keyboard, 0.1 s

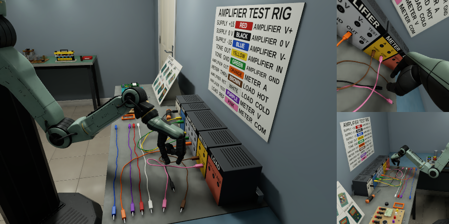R 21 476 584, 5 93 -36, 98 -12 -16, 8, tips 20 37 149, 21 75 150, 8 53 90, -13 48 80. Base. Camera 576, 0 44 90, 100 -1 0

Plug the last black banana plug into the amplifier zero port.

> f6 s5 k3 q3 x1
